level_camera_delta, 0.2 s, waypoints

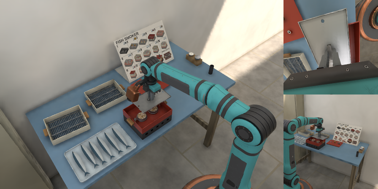R 19 981 935, 0 100 1, 60 1 -80, 11. Base. Camera 1933, -2 72 70, 100 3 0

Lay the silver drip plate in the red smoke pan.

R479518457500498501489 B500500500
